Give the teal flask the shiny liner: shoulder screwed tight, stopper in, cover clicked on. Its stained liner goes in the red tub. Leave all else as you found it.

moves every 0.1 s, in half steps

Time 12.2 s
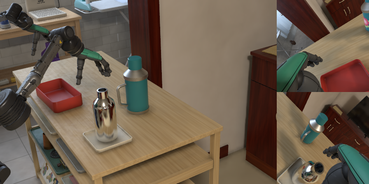C526 R451641580500600500574500567096t515488623i521606624m504606625r487607622l472604602e404627491 L387641669501600500426501433096t515512623i521394624m504394625r487393622l472396602e298620692

hold
R498490498 L498490498e508512503
R498474498e492468495 L498472496e524528502
R498458498502500498500e485440491 L498458496502500498500e532528495
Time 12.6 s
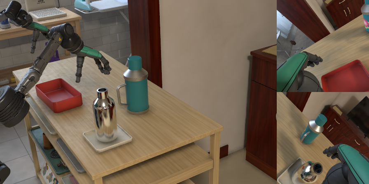C526 R451637580500600500574500567096t515488623i521606624m504606625r487607622l472604602e403624491 L387637669501600500426501433096t515512623i521394624m504394625r487393622l472396602e300623692

R498452498e481426490 L498454498e529518487
R498462498500500500500e485432493 L498466498500500500500e527516486
R502480502e492452499 L502482502e529526483
R504498504498500502500e498480500 L506498503498500502500e527536488
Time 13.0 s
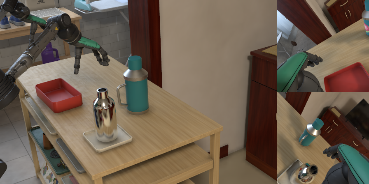C526 R451631580500600500574500567096t515488623i521606624m504606625r487607622l472604602e400610490 L386630669501600500426501433096t515512623i521394624m504394625r487393622l472396602e306627689

Le519526492
L502502502
hold
R498496498
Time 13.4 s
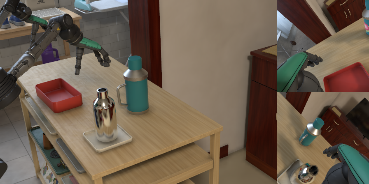C526 R451631580500600500574501567096t515488623i521606624m504606625r487607622l472604602e400609490 L387631669501600500426500432096t515512623i521394624m504394625r487393622l472396602e308631688

L498498498 B500499499
B503492497
B507480494
B511467490
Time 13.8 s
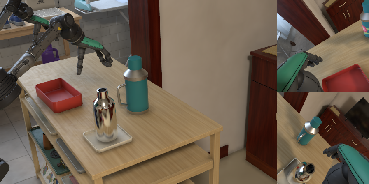C526 R456630576500600499575500566096t515488623i521606624m504606625r487607622l472604602e403609487 L392631666501600499425501433096t515512623i521394624m504394625r487393622l472396602e313631686

B514457486
B516449483
B518444481
B519441480
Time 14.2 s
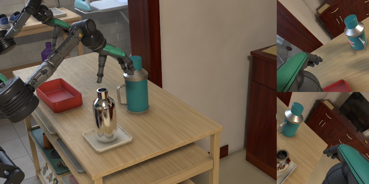C526 R475631557500600500578501562096t515488623i521606624m504606625r487607622l472604602e418609471 L415631650501600500422500437096t515512623i521394624m504394625r487393622l472396602e338631674

B519441480
B518444482
B517450484
B514458486
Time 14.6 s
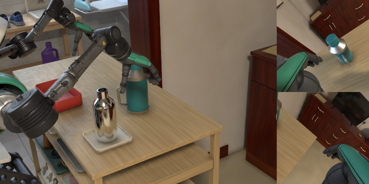C526 R498632532499600500582501558096t515488623i521606624m504606625r487607622l472604602e434609452 L444631629500600500419500442096t515512623i521394624m504394625r487393622l472396602e366631659

B510469489
B506481494
hold
B501498499
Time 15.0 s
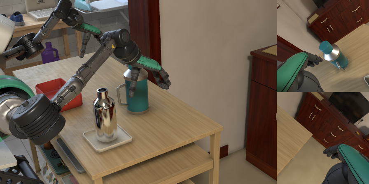C526 R503632526499600500583501556096t515488623i521606624m504606625r487607622l472604602e440609444 L451631623500600500418500443096t515512623i521394624m504394625r487393622l472396602e376631653

hold
B501498499
B501497499
B501496499
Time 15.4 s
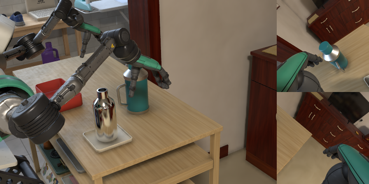C526 R504631525500600500583500556096t515488623i521606624m504606625r487607622l472604602e441609443 L452631623501600500418500443096t515512623i521394624m504394625r487393622l472396602e377631652

B501495499
B502495498
B502494498
B502493498
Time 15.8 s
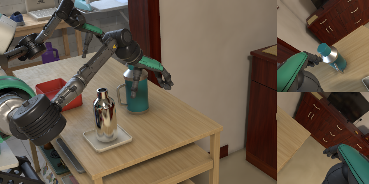C526 R505631523500600500583500556096t515488623i521606624m504606625r487607622l472604602e442609441 L454631621501600500417500444096t515512623i521394624m504394625r487393622l472396602e379631651

B503492498
B503492497
B503491497
B503491497
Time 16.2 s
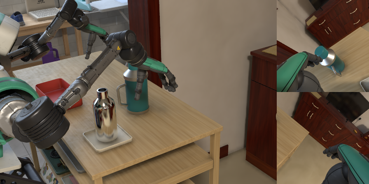C526 R509631519500600500584500555096t515488623i521606624m504606625r487607622l472604602e444609438 L458631617501600500417500444096t515512623i521394624m504394625r487393622l472396602e383631648

B503491497
B503490496
B504490496
B504490497
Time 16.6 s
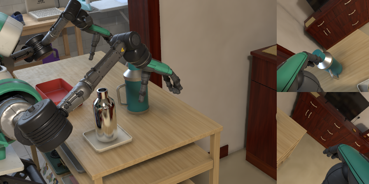C526 R512631514500600500584500554096t515488623i521606624m504606625r487607622l472604602e447609435 L463631613501600500416501445096t515512623i521394624m504394625r487393622l472396602e388631645

B503490497
B503490497
B504490497
B504490497
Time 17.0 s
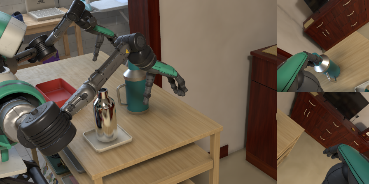C526 R515631510500600500585500553096t515488623i521606624m504606625r487607622l472604602e449609431 L467631609501600500416501446096t515512623i521394624m504394625r487393622l472396602e393631642

B503490496
B503490496
B503491497
B503492498
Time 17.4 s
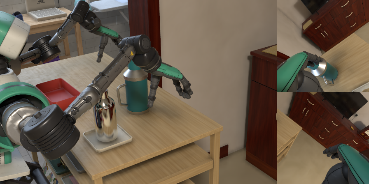C526 R519631506500600500585500552096t515488623i521606624m504606625r487607622l472604602e452609427 L471631605501600500415500447096t515512623i521394624m504394625r487393622l472396602e397631639

B503492498
B502493497
B502494497
B502494498
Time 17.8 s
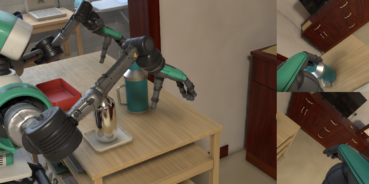C526 R521631503500600500586500552096t515488623i521606624m504606625r487607622l472604602e454609425 L474631603501600500415500448096t515512623i521394624m504394625r487393622l472396602e401631637

B502494499
B501495499
B501497499
B501498499
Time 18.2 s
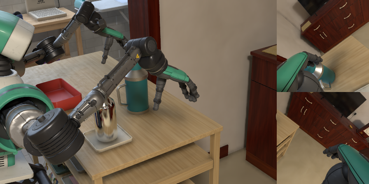C526 R522631501500600500586500551096t515488623i521606624m504606625r487607622l472604602e455609423 L476631601501600500415500448096t515512623i521394624m504394625r487393622l472396602e403631635

B501498499
hold
hold
hold
hold
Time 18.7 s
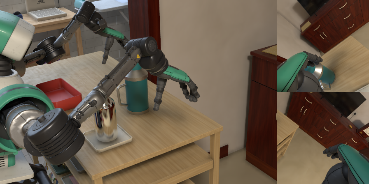C526 R523631501500600500586500551096t515488623i521606624m504606625r487607622l472604602e455609422 L477631601501600500415500448096t515512623i521394624m504394625r487393622l472396602e403631635

hold
hold
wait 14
Rt500496499i500505498m500502499r500501500
Rt500488495i500513493m500509495r500506497l500502498
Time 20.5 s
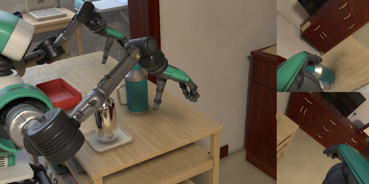C526 R523631501500600500586500551096t515487623i521607624m504607625r487607622l472604602e455609422 L476631601501600500415500448096t515512623i521394624m504394625r487393622l472396602e403631635

Rt499482489i500518489m500513491r500514492l499509494
Rt501481487i500519485m500520486r500516489l499513490
Rt504486488m500515489r500516487l497519483
Rt504493493i500503495m500510492
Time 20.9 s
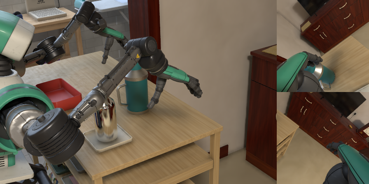C526 R523631501500600500586500551096t515468611i521625614m504624614r487621613l471614595e455609422 L476631601501600500415500448096t515512623i521394624m504394625r487393622l472396602e403631635

Rt502497496i500503496m500504496r500507494
Rt497499499l500503496
Rt497500499
R502500500502500500500
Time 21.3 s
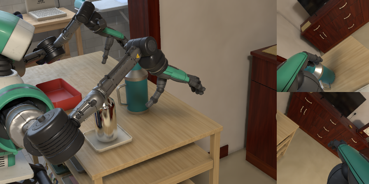C526 R523631501500600500586500551096t516463607i521629607m504630608r487630605l470624585e455609422 L476631601501600500415500448096t515512623i521394624m504394625r487393622l472396602e403631635

R508504497506502503500
R516510495513502507500
R524516494519502508500e507536493
R530522495525504510500e507548491
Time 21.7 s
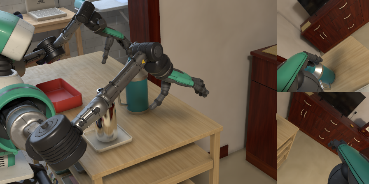C526 R525633500497600507586500550096t516464606i521629607m504630608r487631605l470624585e456614422 L476631601501600500415500448096t515512623i521394624m504394625r487393622l472396602e403631635

R536530497531506511500e512560495
R540540500535506515500e518572500
R545548510540504517500e519580506 Le500500500
R546558520544504518500e521584514
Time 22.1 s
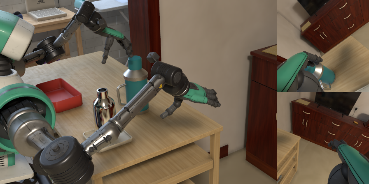C526 R534641501486593535589496546096t516464606i521629607m504630608r487631605l470624585e459629421 L476631601501600500415501448096t515512623i521394624m504394625r487393622l472396602e403630635

R545566536546504520500e526590526
R545576552544504522500e530596540
R539578575544502522500e531594554
R531582596544500524500e530590566
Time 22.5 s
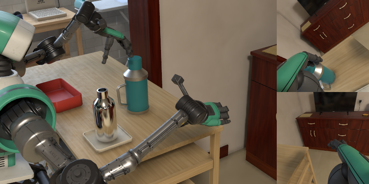C526 R543656514474572564590495543096t515464606i521629607m504630608r487631605l470624585e466649430 L477631601501600500415500448096t515512623i521394624m504394625r487393622l472396602e403631635

R520582617542498524500e529582578
R508580638538496523500e528576588
R494572655532494521500e527564598
R477562667528492520500e521554605
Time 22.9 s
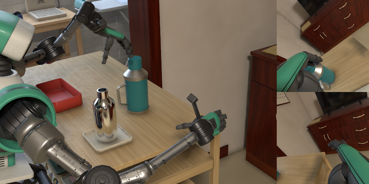C526 R546670539461548579589498545096t515464606i521629607m504630608r487631605l470624585e473666449 L476631601501600500415500448096t515512623i521394624m504394625r487393622l472396602e403631635

R461548674524492518500e517542607
R447538675519492514500e511530607
R437528670515490513500e507520606
R428518661511488509500e503510602
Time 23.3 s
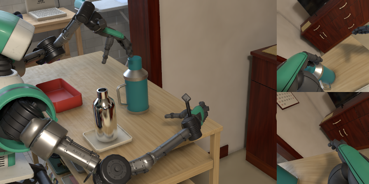C526 R535680581448527581585501553096t515464606i521629607m504630608r487631605l470624584e476672473 L476631601501600500415501448096t515512623i521394624m504394625r487393622l472396602e403630635

R425512647508490505500e498504595
R425502631506490503500e495498583
R427498611504492502500e494494573
R434498592502492500500e491492559
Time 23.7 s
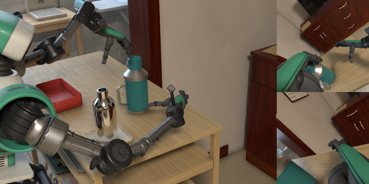C526 R519681611440521577579501561096t515464606i521629607m504630608r487631605l470624584e476672493 L476631601501600500415500448096t515512623i521394624m504394625r487393622l472396602e403631635

R446496571500494500500e492490549
R458498552500496500500e493494535
R473498533500498498500e496496522
R487498515e499498510
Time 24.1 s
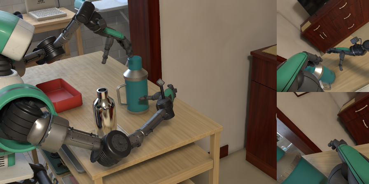C526 R509681623437521575577500564096t515464606i521629607m504630608r487631605l470624584e474671501 L476631601501600500415500448096t515512623i521394624m504394625r487393622l472396602e403631635

R496498504e500498502
hold
hold
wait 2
Li501500500r500507501l500501501
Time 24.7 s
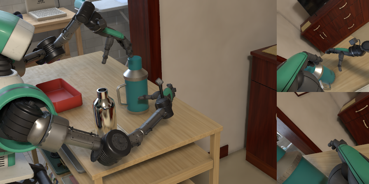C526 R509680624438521575577500564096t515464606i521629607m504630608r487631605l470624584e474670501 L476631601501600500415500448096t515512623i521394624m504394625r487393622l472396602e403630635

Li502500500m501500500r500533498l502518507
Li502500500m502500500r501561474l505549500
Lr502555453l507562474
Lr500530451l504543454
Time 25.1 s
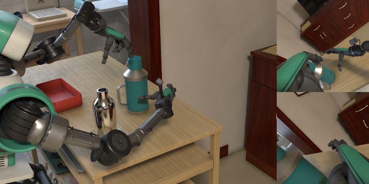C526 R509680624438521575577500564096t515464606i521629607m504630608r487631605l470624584e474670501 L476631601501600500415500448096t515512623i523394624m506394625r488458587l478456591e403630635

Lr501508473l501515461
Lr501501492l500501482
Lr501500498l501500497
R492500505t500505505i500495504m500495504r500495504l502495506 L505500506500502500500t500495501i501508501m500505500r500499496l501500496
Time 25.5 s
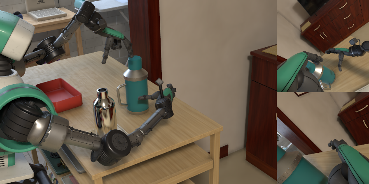C526 R509680624438521575577500564096t515464606i521629607m504630608r487630605l470624585e474671501 L477631601501600500415500448096t515512623i523395624m506394625r490460570l479461563e403630635

R475504516502498500500t500511509i500490509m500489509r500489509l502490510 L512504519500506500500t500490501i501514501m500511500e487490509
R458508530t500511509i500489509m500488509r500488510l502490510 L523508538500510500500t500489501i500513501m500512500e475482516
R448508545t500509507i500490508m500490508r500490508l501496504 L533510555500514500500t500494500i500505500m500511500r500500499e470480519
R444504553t500506504m500496503r500495504l500497502 L540512565500518500500t500495500i500502500m500505500e475492514
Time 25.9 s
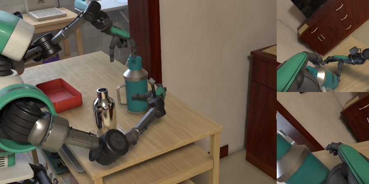C526 R501682630437520575576500565096t515475615i521618617m504618618r487618615l472614595e472672505 L481632608500600500411500454079t515501624i524409626m506407625r490460566l479461560e399627638

R447502555t500503503i500498501m500501500 L542514565500518498500t500495501i500502500m500501500e489504507
R454500550t500504502i500493503m500497501r500499500 L537514557500516498500t500484501i500508500m500505500r500500498l500500498
R463498541t500496497i500499500m500498501 L528510542500512500500t500497500i500501500m500502500r500500499l501500500
R476498528t500499499i500495503m500493505r500495503l500496504 L516504525500508498500t500490500i500504500m500506500r500500498l500500499
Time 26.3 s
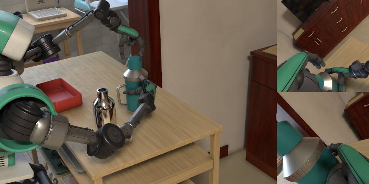C526 R491682642437520575576500565096t515478617i521613620m504615620r487616616l472612596e469671512 L490635621499600500406499466064t515491625i524413626m506411625r490460565l479461559e398628638

R489498511t500506503i500492505m500489506r500489505l500491507 L507500509t500506499i500496500m500498500r500500501l500500501
Rt500511506i500490505m500488505r500488505l501489508
Rt500510505i500497501m500488502r500489503l501491506
R498500500t500499500i500501499m500489501r500493501l500492504
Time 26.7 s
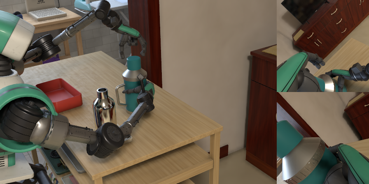C526 R491682643437520575577500564096t515481620i521609623m504601625r488602622l472600604e468671514 L490635622500600500406500467071t515496624i524410626m506410625r490460566l479461559e398629638

Rt501512504i500492503m500499501l500498501
Rt501528506i499484505m500498501 Lt500501500
Rt501542505i499477506m500494501
Rt501540503i499476505m500491500
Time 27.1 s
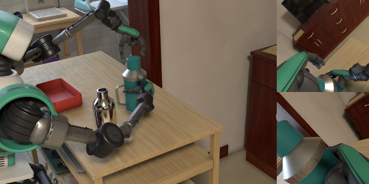C526 R490682643437520575576500565096t515488622i521607624m504600626r488600622l473598606e468671514 L490635622500600500406500466072t515497624i524410626m506410625r490460566l479461559e398629638

Ri499475505m500491500r500493501
Rt501535502i499477505m500490500
R502494498i499477505m500488500r500491501l500501500
R501484492
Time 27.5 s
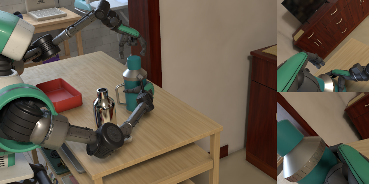C526 R490682642437521575576500564096t515490623i520607624m504601626r487601621l472599605e468671513 L490636622500600500406500466072t515497624i524410626m506410625r490460566l479461559e398629638

R500480478t500533502i500476505
R500482460
R499488442
R498492430e529504421
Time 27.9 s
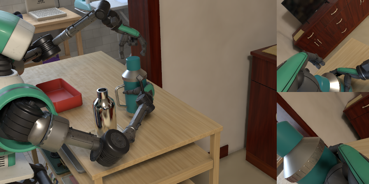C526 R490680633437521575577500564096t514490623i520606624m503601626r487601621l472599605e473672503 L490635622500600500406500466072t515497624i524410626m506410625r490460566l479461559e398629638

R498496432e524502426
R497500448e511504447
R497504468
R498514482t501532502i500476505
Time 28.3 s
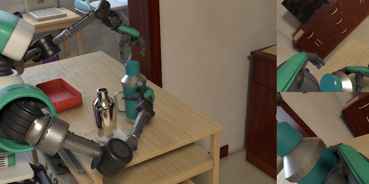C526 R490681623437521575577500564096t514490623i520606624m503601626r487601621l472599605e476673491 L490635622500600500406500466072t515497624i524410626m506410625r490460566l479461559e398629638

R499516492
hold
hold
Rt498531502i500476505
hold
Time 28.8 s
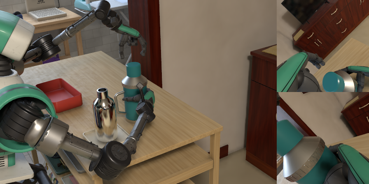C526 R490682622437520575577499564096t516490623i521606624m504601626r487601621l472599605e474675490 L490635622500600500406500466072t515497624i524410626m506410625r490460566l479461559e398629638

R496506500 L498508504
L495524510
L495540514
L497550508
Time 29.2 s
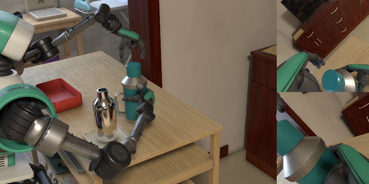C526 R490682622437520575577499564096t516490623i521606624m504601626r487601621l472599605e474675490 L490640623500600500406500466072t515497624i524410626m506410625r490460566l479461559e396632640

Rt497530502i499476505m500487501r501490502 L498552502t500494500i500504500m500505500
L500546500t500489500i500509500m500511500
L500534500t500487500i500511500m500512500
L500516500t500488500i500511500m500512500
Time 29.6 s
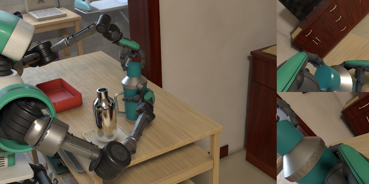C526 R490682622437520575577499564096t516490623i521606624m504601626r488601622l472599605e474675490 L490650624500600500406500467056t515489624i524417626m506418625r490460566l479461559e393637641

Lt500496500i500501500m500502500
Lt501481498i499507499m500508498r500500498l500500498
Rt496529502r500491501 Lt502466493i498514498m500514496r500500497l501500497
Lt503462490i498518497m500518495
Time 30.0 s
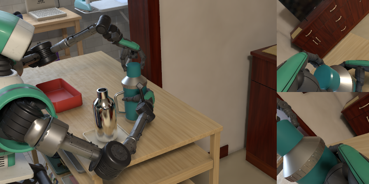C526 R490682622437520575577499564096t516490623i521606624m504601626r488601622l472599605e474675490 L490650624501600500406501467053t515487624i524418625m506419625r490460564l479461557e393637641

Lt504460489i498520497m500520495r500500497l501499497
L500500502i498521497r500500497
L500492500l500500498
L500478500m500520494r500500497l500500498
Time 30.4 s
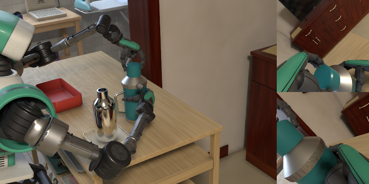C526 R490682622437520575577499564096t516490623i521606624m504601626r488601622l472599605e474675490 L490650624500600500406500466053t515486625i524418626m506419625r490460561l479460555e393637641

L500460500500498500500
L498446500500496500500r500499497l500499498e512466495
Rt495528502 L498434502500494500500
L497434512500494500500
